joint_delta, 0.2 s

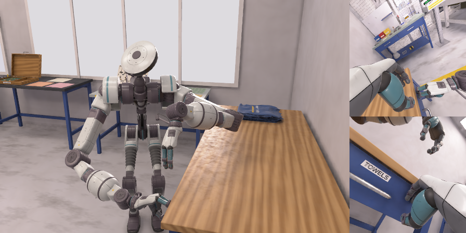R joints 73 25 -60 79 -17 16 62, 825 129 691, 42 71 -57, 30 49 82, 42, tips 21 26 153, 30 88 154, 6 90 154. L joints 105 47 -61 112 57 -83 45, 769 137 947, 0 0 -100, -97 24 0, 43, tips 21 -26 153, 30 -89 154, 6 -89 155. Torso joints 323. Base. Camera 2015 41 1587, -95 9 -31, 10 99 0

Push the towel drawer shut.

R498508500509501499501520t500491500i501519500m500509500 L501501501504501496503515t500509500i500491500m500491500 B500500500
